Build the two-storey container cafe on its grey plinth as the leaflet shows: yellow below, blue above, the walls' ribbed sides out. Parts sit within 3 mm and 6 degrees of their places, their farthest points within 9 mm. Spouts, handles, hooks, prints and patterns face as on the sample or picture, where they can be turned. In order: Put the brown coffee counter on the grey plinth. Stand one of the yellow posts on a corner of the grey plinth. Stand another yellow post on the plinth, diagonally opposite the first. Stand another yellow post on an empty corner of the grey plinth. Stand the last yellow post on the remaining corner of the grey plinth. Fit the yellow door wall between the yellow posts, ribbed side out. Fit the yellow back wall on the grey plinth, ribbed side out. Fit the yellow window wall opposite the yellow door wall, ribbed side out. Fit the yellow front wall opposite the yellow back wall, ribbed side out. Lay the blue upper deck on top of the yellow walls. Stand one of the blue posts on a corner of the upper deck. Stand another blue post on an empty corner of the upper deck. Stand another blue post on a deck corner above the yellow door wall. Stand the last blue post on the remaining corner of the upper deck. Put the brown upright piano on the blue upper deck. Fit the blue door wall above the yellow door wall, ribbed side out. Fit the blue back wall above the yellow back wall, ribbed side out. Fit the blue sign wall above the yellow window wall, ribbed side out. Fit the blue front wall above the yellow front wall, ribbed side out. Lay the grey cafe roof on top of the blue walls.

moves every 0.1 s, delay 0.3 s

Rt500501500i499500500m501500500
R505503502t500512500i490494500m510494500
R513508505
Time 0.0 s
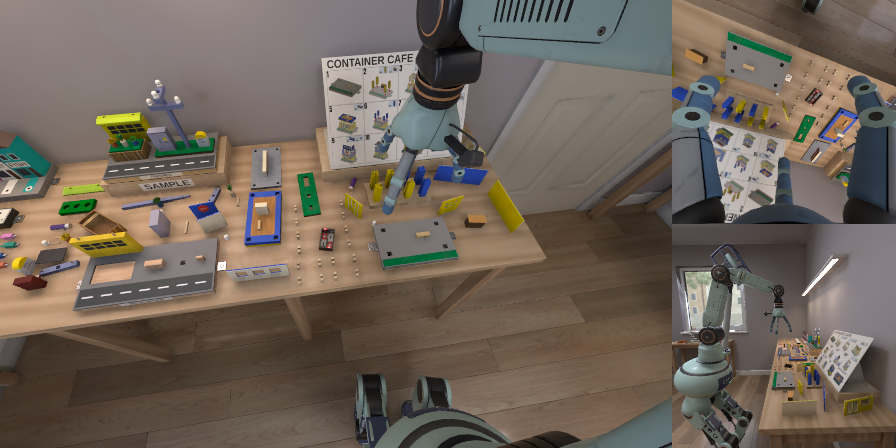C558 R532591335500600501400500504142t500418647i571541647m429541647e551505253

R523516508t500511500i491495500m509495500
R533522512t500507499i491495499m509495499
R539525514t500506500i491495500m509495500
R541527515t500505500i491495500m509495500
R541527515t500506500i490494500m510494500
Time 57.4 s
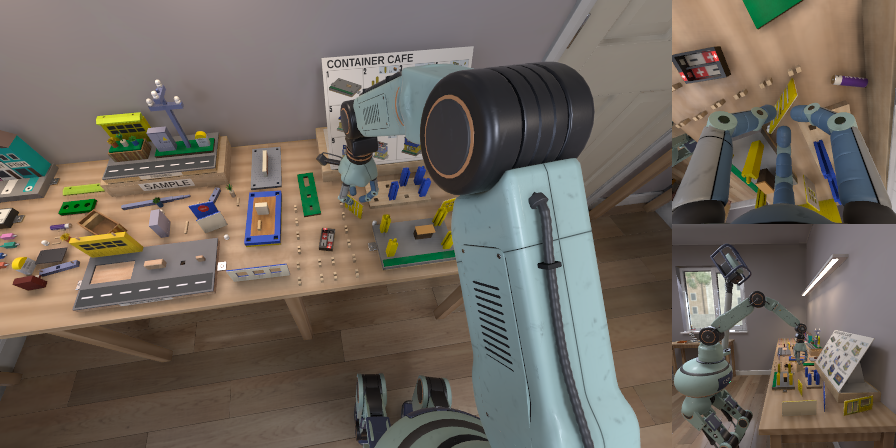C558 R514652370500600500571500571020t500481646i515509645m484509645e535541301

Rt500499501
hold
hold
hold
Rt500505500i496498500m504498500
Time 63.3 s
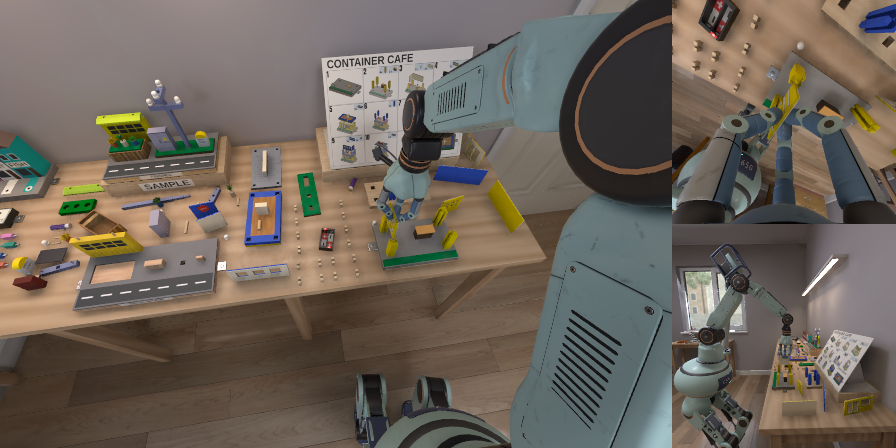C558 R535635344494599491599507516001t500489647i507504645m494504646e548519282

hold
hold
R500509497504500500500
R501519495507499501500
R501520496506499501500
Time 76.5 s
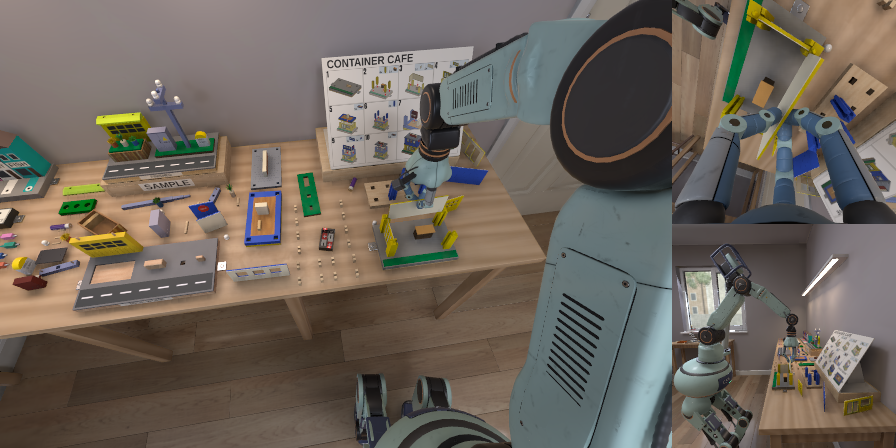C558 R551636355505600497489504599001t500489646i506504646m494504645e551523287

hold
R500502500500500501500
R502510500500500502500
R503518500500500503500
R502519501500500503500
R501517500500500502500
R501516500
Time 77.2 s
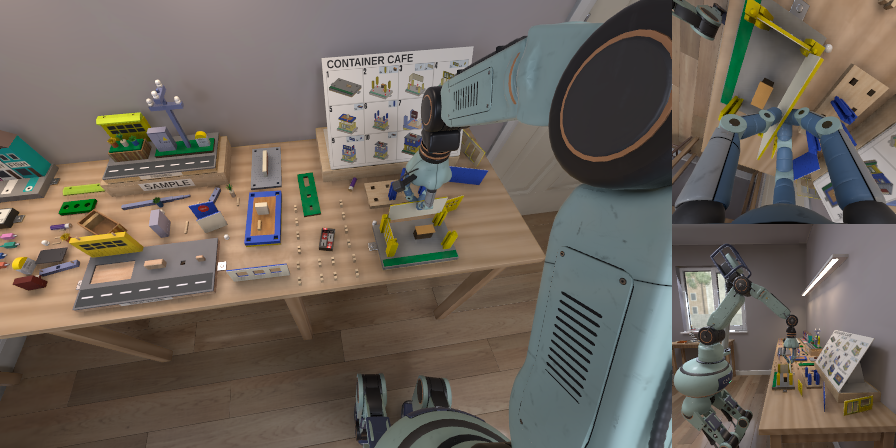C558 R551640355503600497489504599001t500489646i506504646m494504645e552525289

R501514500500500501500t499511494i493492495m509493494
R500510500
R500508499
R500506500
R500504500
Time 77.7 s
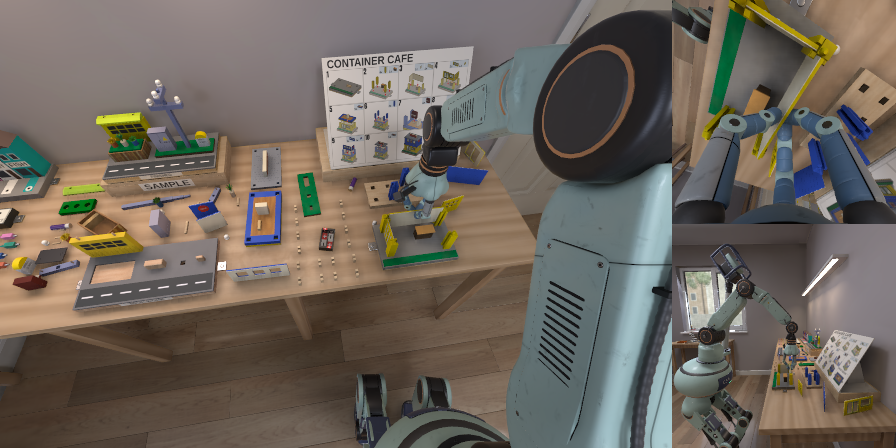C558 R552648356500600496489504599001t500489646i506504646m494504645e553528293

R500502500
R500501500
hold
hold
Rt500506498i497496498m505496497
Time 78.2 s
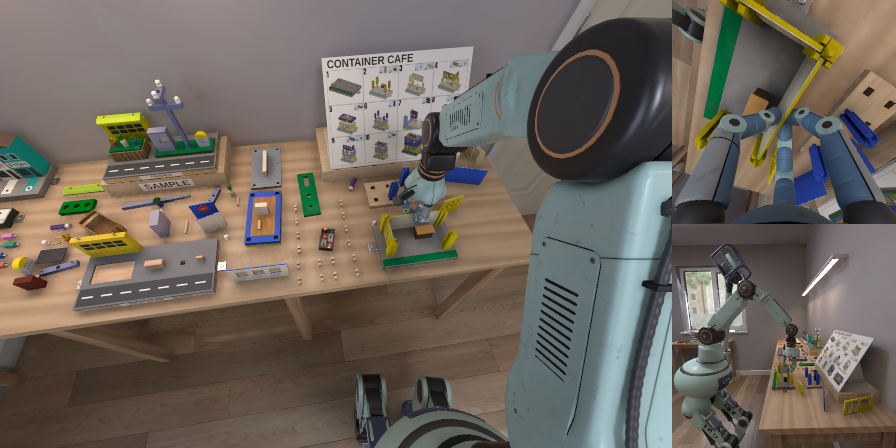C558 R552650356500600496489504599001t500489646i506504646m494504645e553529294

Rt500500501i499500500m501500500
Rt500498500i502501500m498501500
Rt500496499i504502500m496502500
Rt500494499i507504500m494503500
Rt500494499i508504500m493503501
Rt500497500i506503500
hold
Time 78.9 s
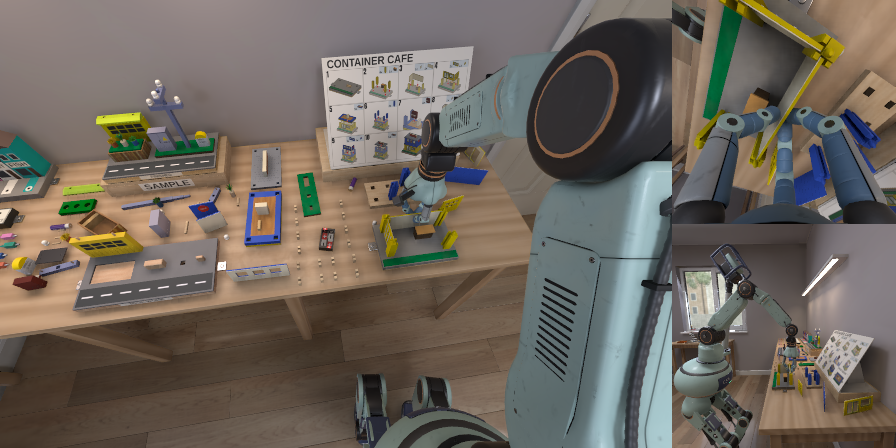C558 R552650355500600496489504599011t500484646i511507646m490507645e553529294

Rt500501501
Rm499500500
hold
hold
hold
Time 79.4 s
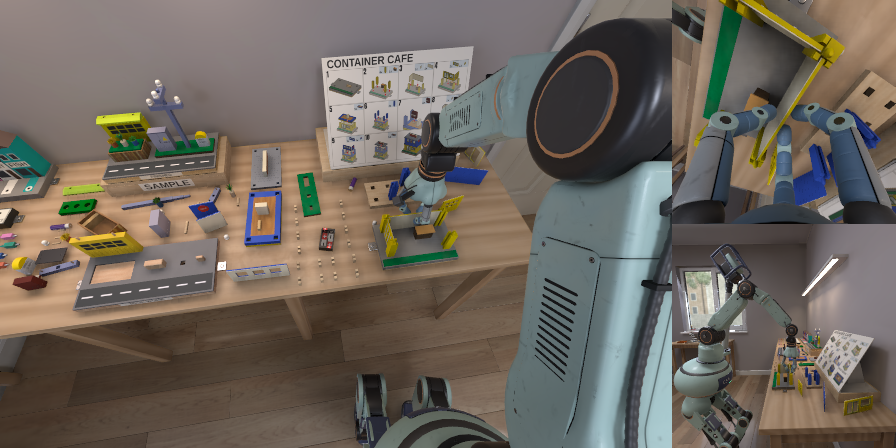C558 R552650355500600496489504599019t500482647i515509646m486509646e553529294

R500488500t500498499i502501500m498501500
R503477502
R516475509500496500500t500498500
R531478516501492500500
R542483523502490500500
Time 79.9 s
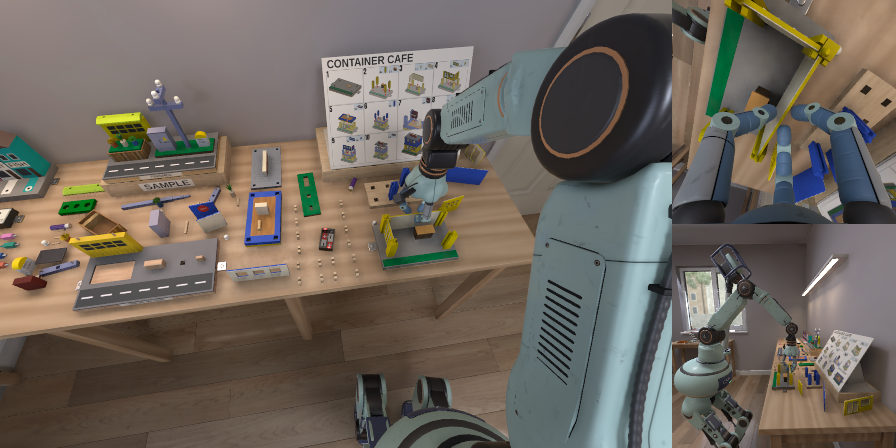C558 R552645356500600497489503599021t500481646i516510646m484509646e553527291

R547491525502489500500
R546501524501489500500m499500500
R542509522501490500500
R527517514502494500500
R510520505501498500500
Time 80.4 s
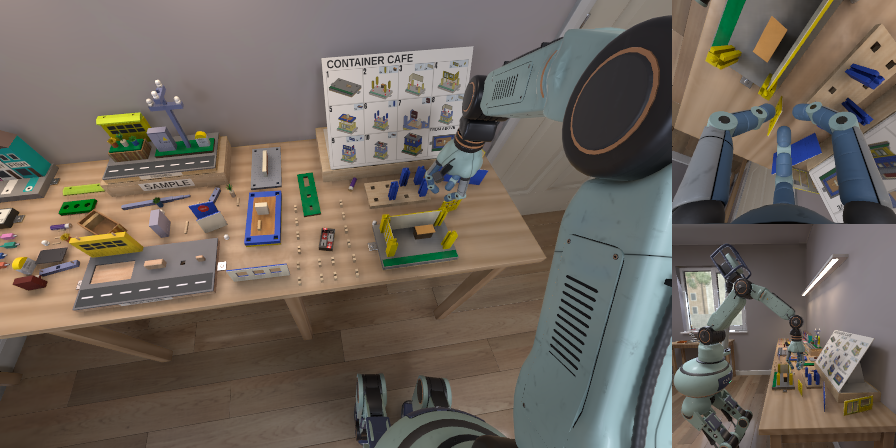C558 R574638367500600499471501596023t500480647i517510646m483510646e562531295

R502513501
R500505501
hold
hold
R500508499
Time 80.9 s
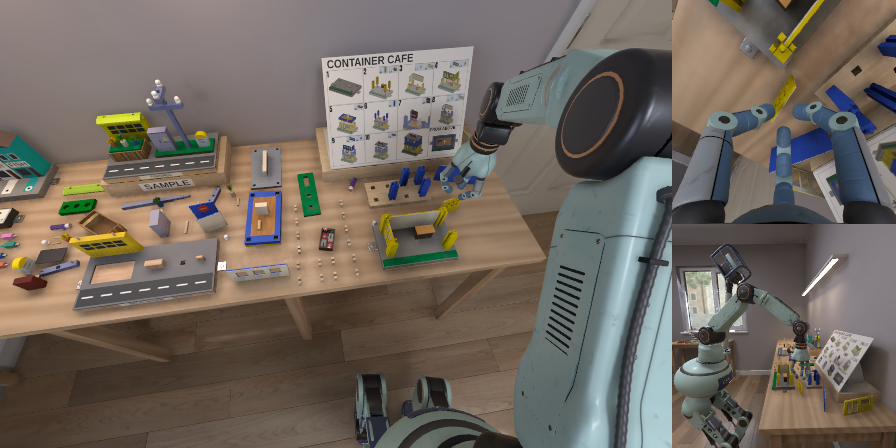C558 R581645371500600500465500594024t500480647i517510646m483510646e565537299

R501516499500501500500
R501517500
R500513500501501500500
R500510500
R500507500
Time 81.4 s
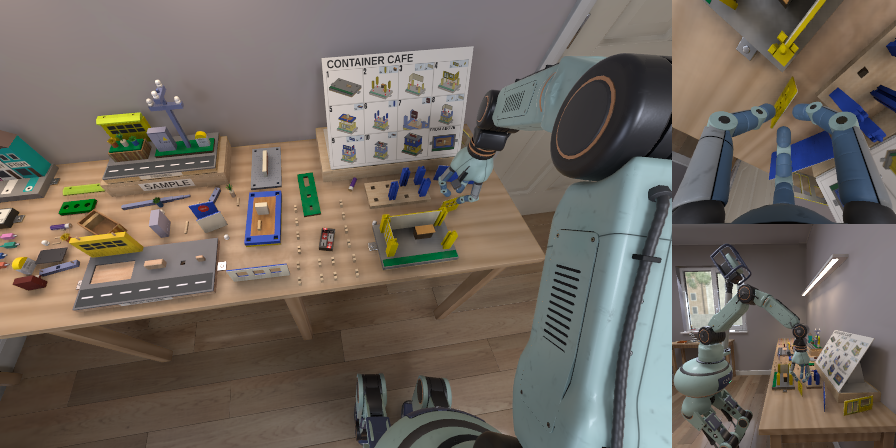C558 R581651371500600500466500594024t500480647i517510646m483510646e566539301

R500505500
hold
hold
R500500500
hold
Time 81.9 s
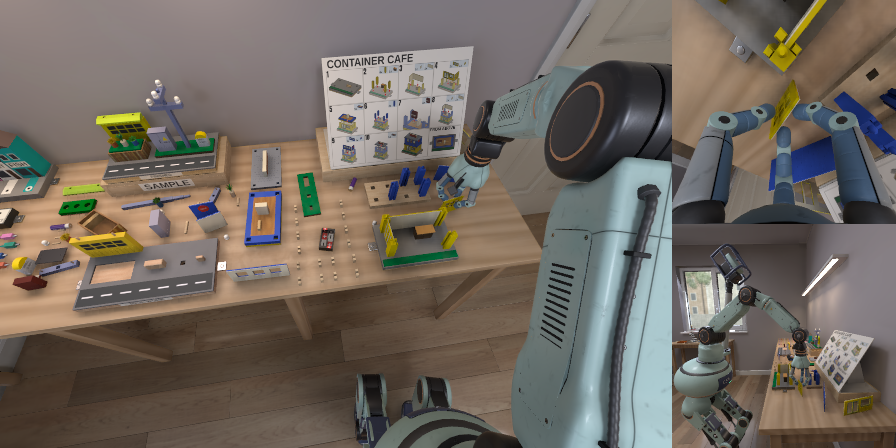C558 R581654371500600500467500594024t500480647i517510646m483510646e566541302

hold
Rt500505500i497498501m504498501
hold
Rt500506500i496498500m504498500
Rt500506500i495497500m506497500
Rt500505500i495497500m506497500
Rt500506500i495497500m505497500
Rt500501499i495497499m506496499
Rt500500499i494496499m501499499
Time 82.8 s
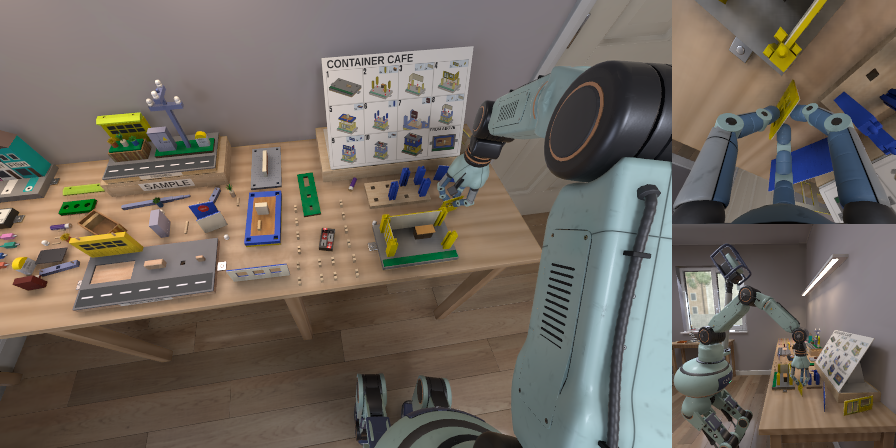C558 R581654371500600500467500594011t500487647i513507647m488507647e566541302

hold
Ri495496499
Rt500505498i497498498m506496497
Rt500509496i494496495m511493494
Rt500512494i490494492m514491491
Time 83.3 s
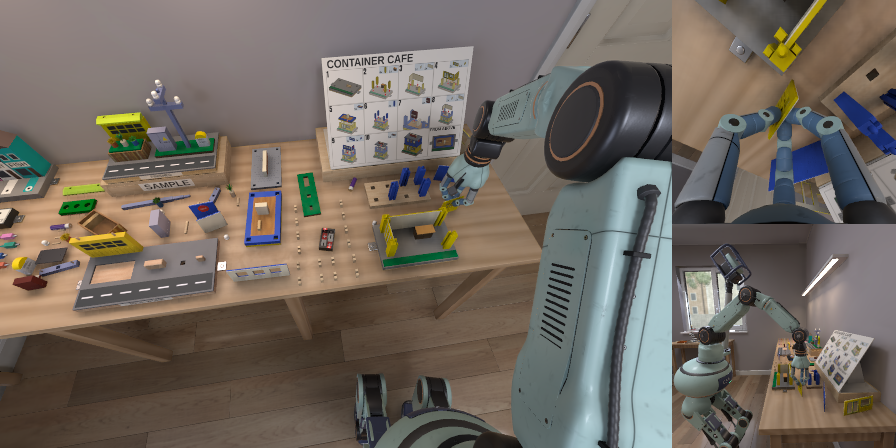C558 R581654371500600500467500594005t500487647i507505647m491506647e566541302

Ri490493492m513492492
Rt500510495i489493493
Rm511492493
hold
hold
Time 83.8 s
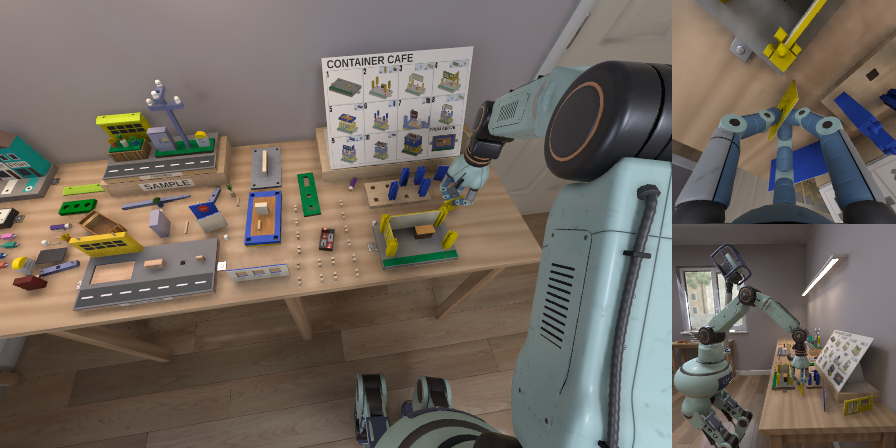C558 R581654371500600500467500594001t500489646i506504646m495504646e566541302

R500493500
R500484500
R500473500
R500463500
R500456500499499500500
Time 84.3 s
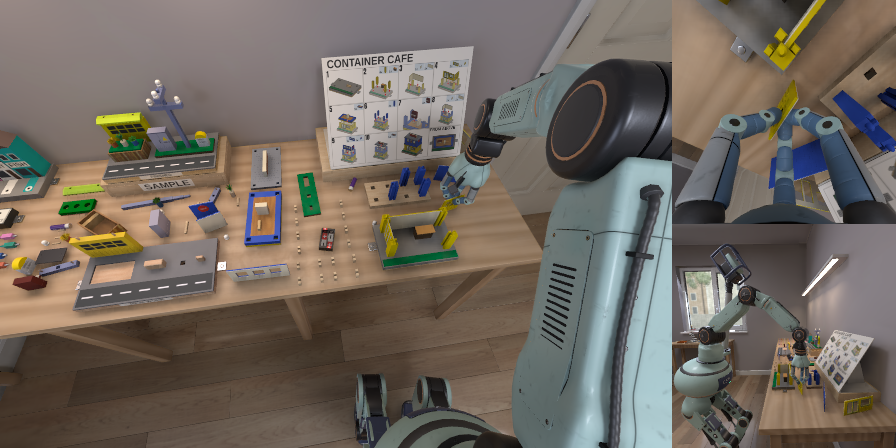C558 R581649371500600500467500594001t500489646i506504646m495504646e566539301

R499453498499496500500
R496463491499486500500
R492476485499474500500
R490489482499468499500
R490496481499467499500
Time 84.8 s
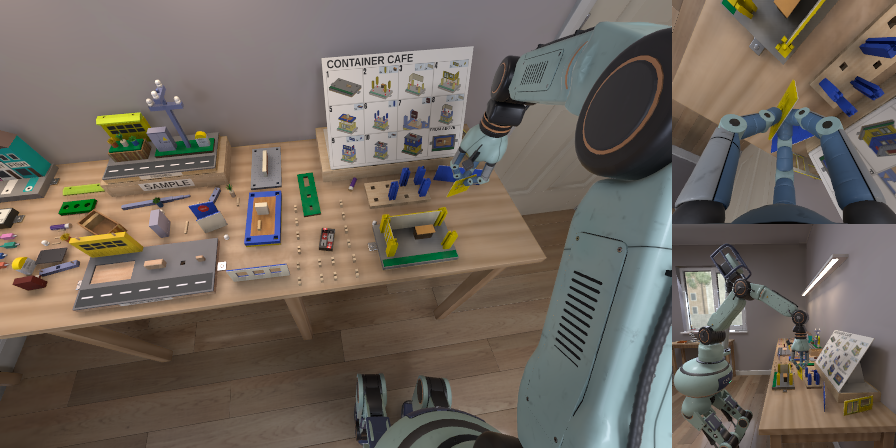C558 R581629369500600500457500590001t500489646i506504646m495504646e564529293

R491499480499467499500
R490499480499467499500
R490499481499467499500
R490499481499467499500
R491500480500467499500
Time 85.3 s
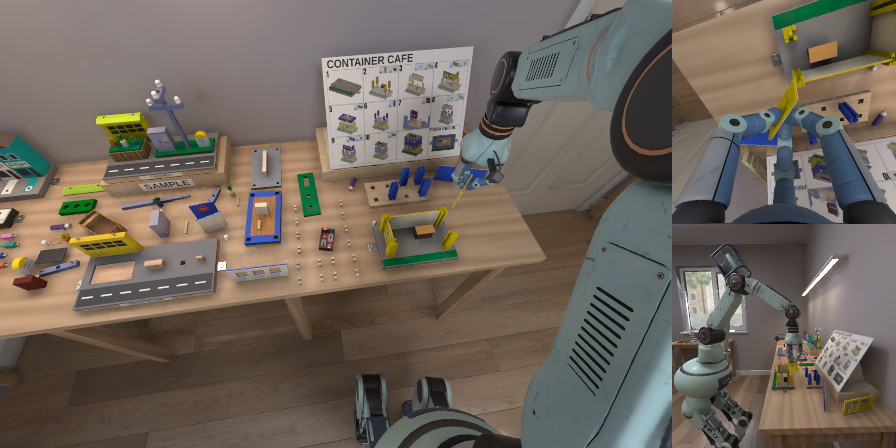C558 R575626359503600499413503549001t500489646i506504646m495504646e560521284

R491501481500469499500
R493505486499477500500
R496509493499487500500
R499507497500494500500
R500503499500498500500
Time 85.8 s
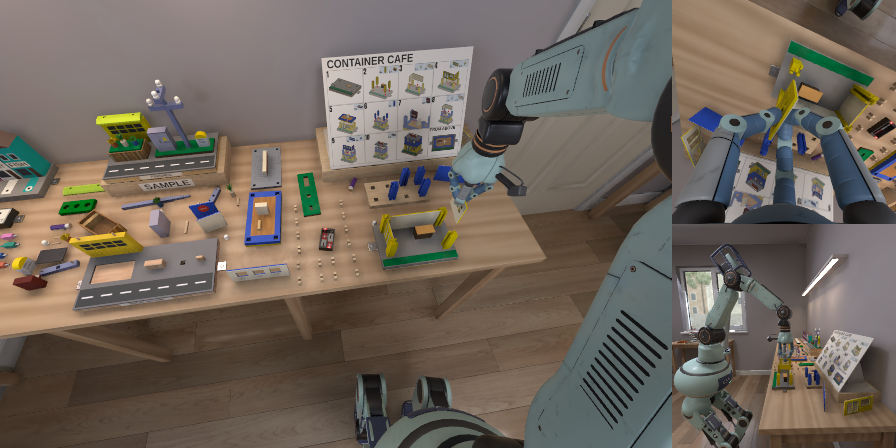C558 R571627349505600501400505494001t500489646i506504646m495504646e558516277

hold
hold
R500502499503500501500
R500504498506500501500
R500505497507500501500
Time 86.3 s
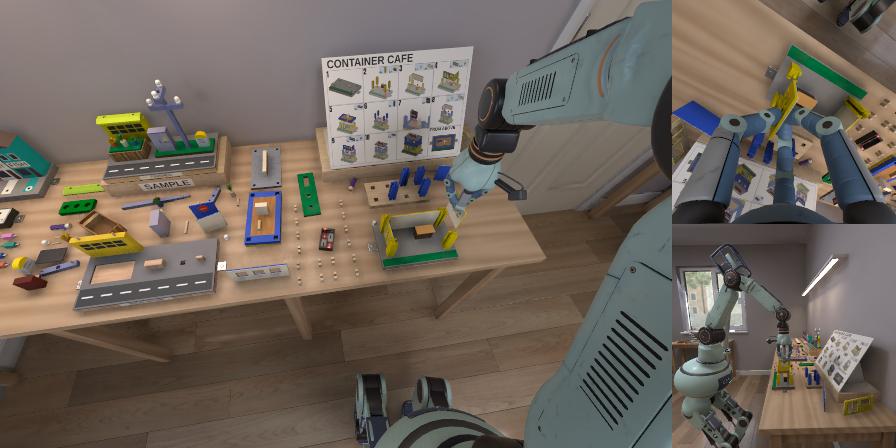C558 R570629348505600501401505488001t500489646i506504646m495504646e558516277

R501505497507500501500
R501504499
R500503500
R499504500
R500505500
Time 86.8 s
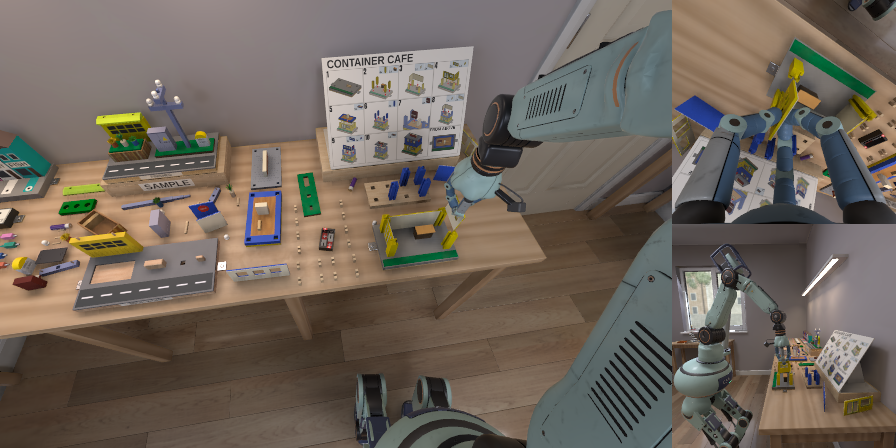C558 R570631347503599511401504489001t500489646i506504646m495504646e558514274

R500505500
R500504499
R500503498
R500503498
R500504499
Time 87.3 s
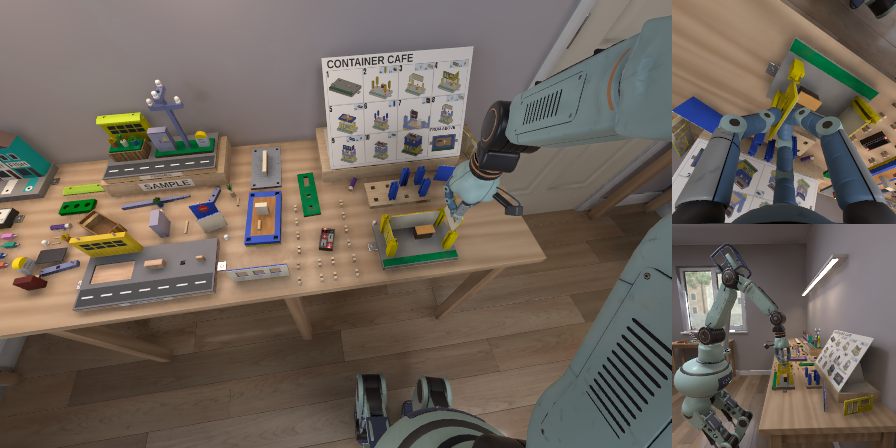C558 R570633347503599511401504489001t500489646i506504646m495504646e558515275

R500504500
R500503501499500500500
R500503501
R500502501
hold
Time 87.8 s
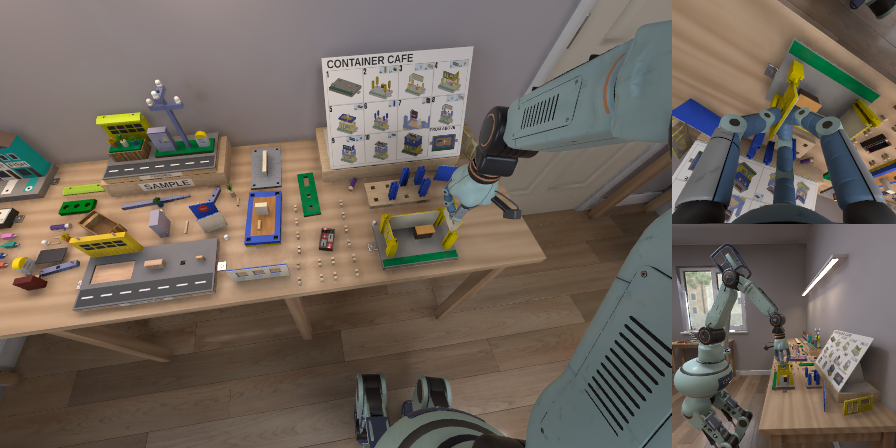C558 R570635347503599511401504489001t500489646i506504646m495504646e558516276

hold
R500510502496500499500
R499519504493500499500
R499521505494500499500
R500518503497500500500
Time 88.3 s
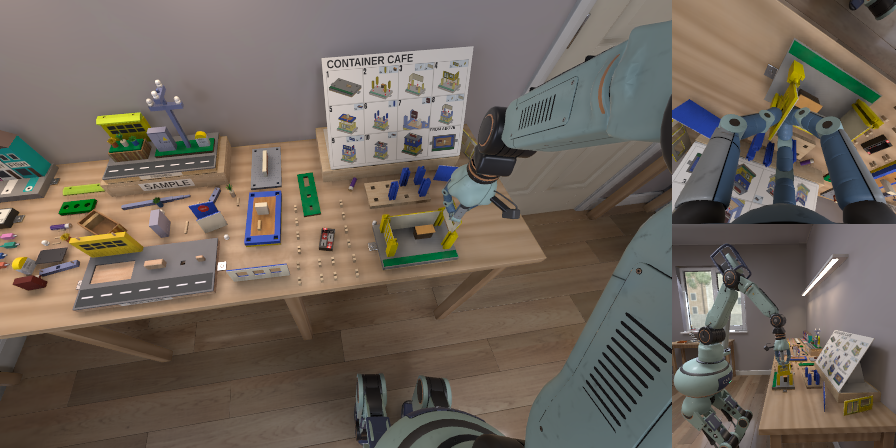C558 R570637348503600508401504488001t500489646i506504646m495504646e558517279

R500515500498500500500
R500513500
R500511501
R500508500
R500506499
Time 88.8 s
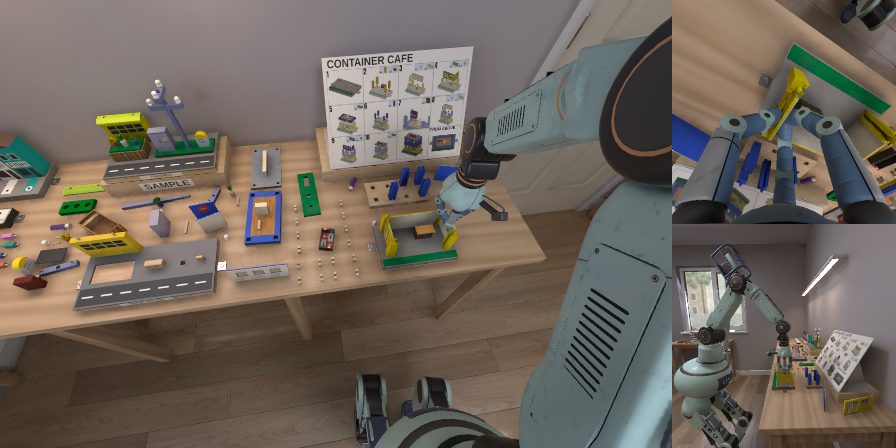C558 R570648349504600501401504488001t500489646i506504646m495504646e559523287

R500504500
hold
R500501500
hold
hold
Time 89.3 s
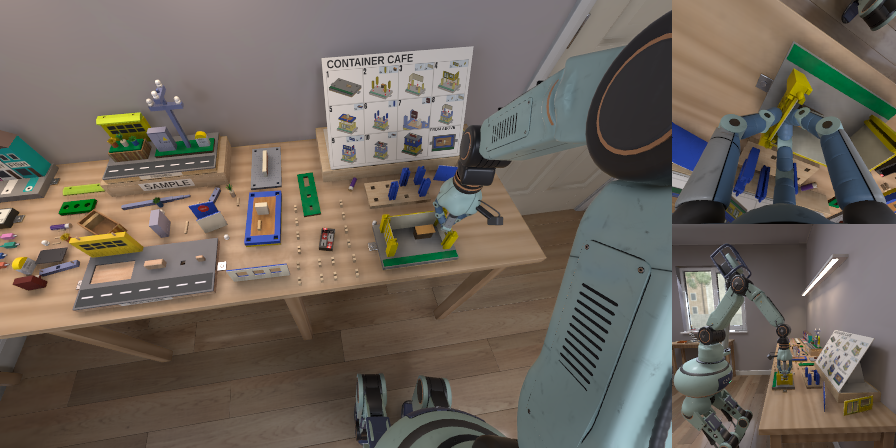C558 R570650349504600501401504488001t500489646i506504646m495504646e559525288

R500502500502501500500
R500504499505502500500
R500504498506502501500
R500504498505501501500
R501504499
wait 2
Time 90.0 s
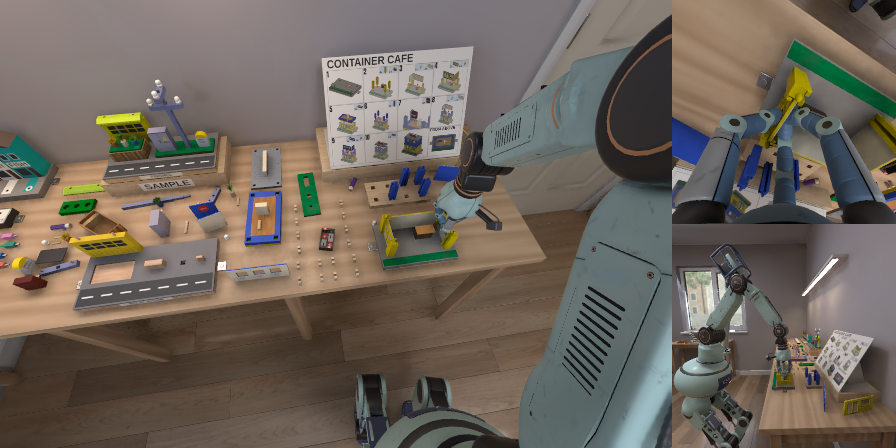C558 R570651348503600509401504490001t500489646i506504646m495504646e559523286

Rt500507497i492495495m508494495
Rt500503499i497498499m503498499
Rt500499500i501501500m499501500
Rt500497500i503502500m497502500
Rt500495499i504502499m496502499
hold
Rt500498500i504502500m496502500
Rt500500501m496501501
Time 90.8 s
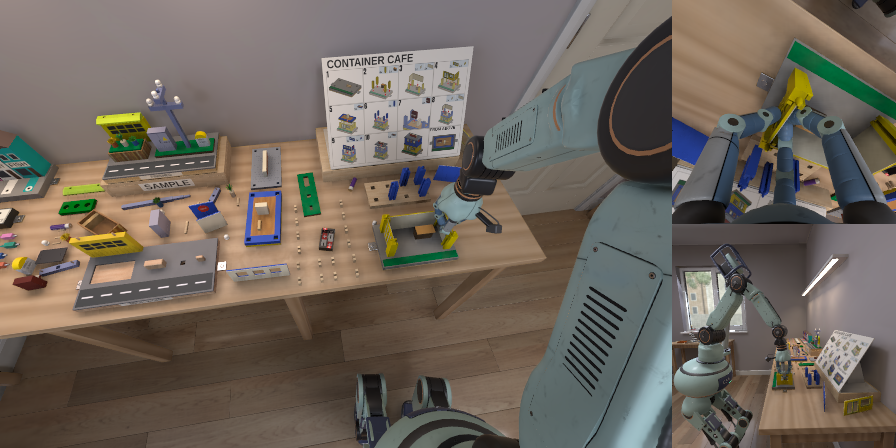C558 R570651348503600509401504490007t500486647i508506646m492506646e559523286

Ri503501501
Rt500501500m497500501
hold
Rm497501501
hold
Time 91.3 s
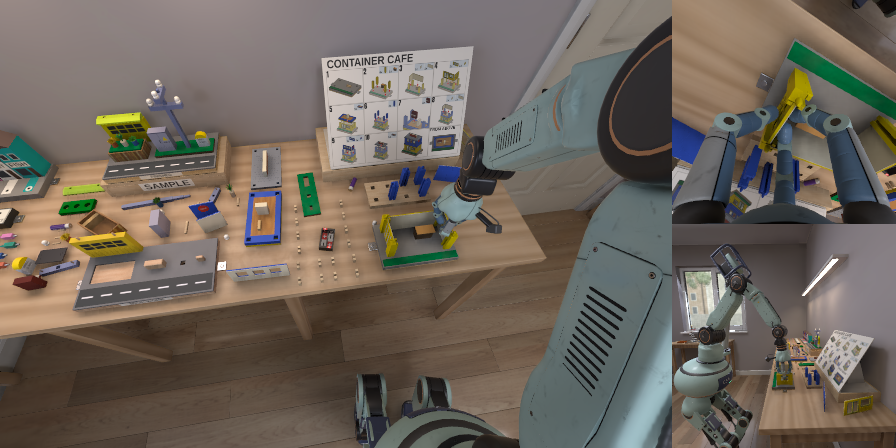C558 R570651348503600509401504490013t500484647i513508646m488507646e559523286

R500498500m497501501
R499489500
R499478500
R500465500m499500500
R500456500m501500500
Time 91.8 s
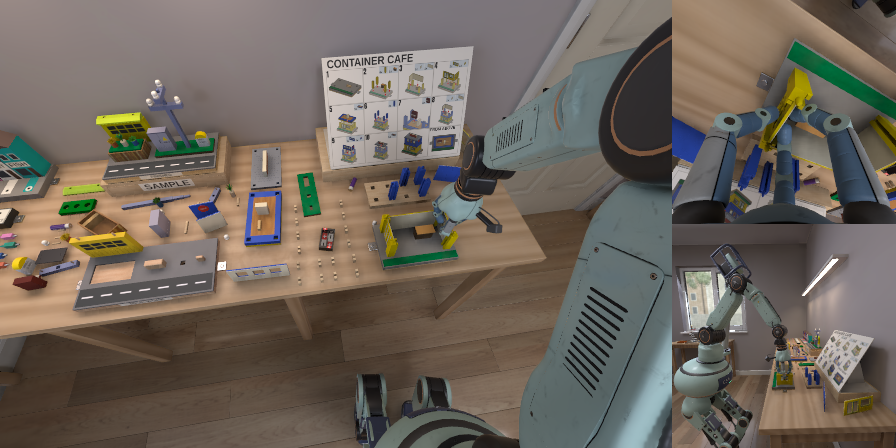C558 R570648348503600509401504491015t500485646i513508646m486508647e559522285

R500462500
R500473501
R500486501
hold
hold
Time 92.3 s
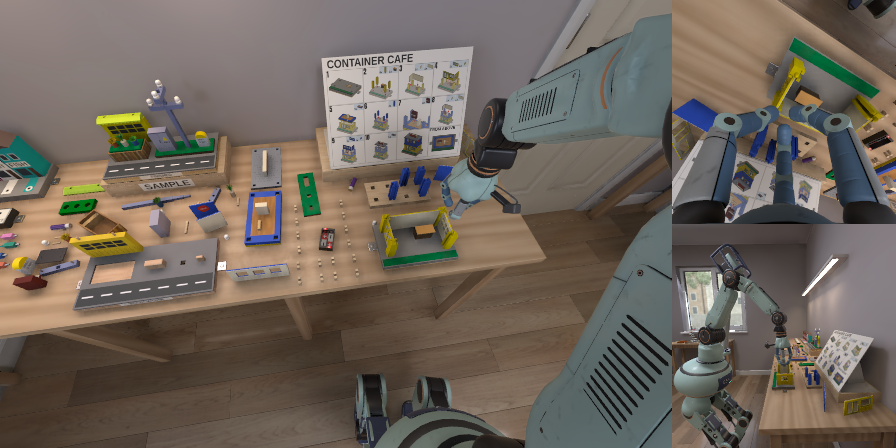C558 R570630348503599509401504491015t500485646i513508646m486508647e558515275

hold
B501499501
B503495502
B505490505
B509485508
B512480511
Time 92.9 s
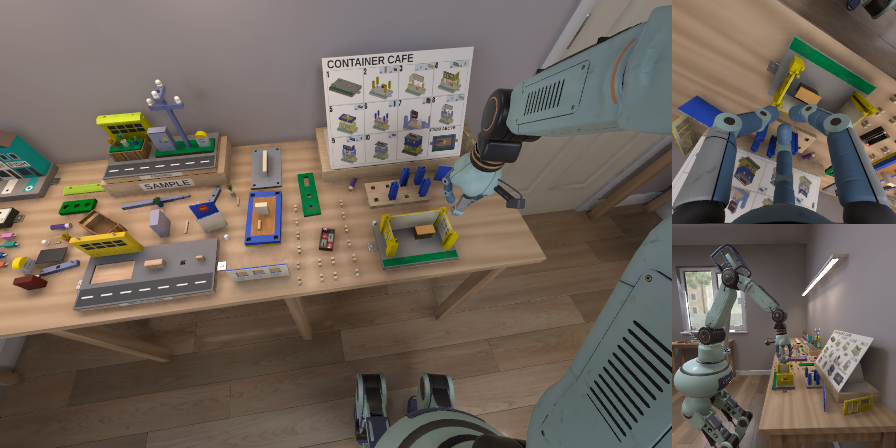C558 R570629348504600509401504491015t500485646i513508646m486508647e558514274

B514476513
B516472515
B518469516
B520466517
B521465518
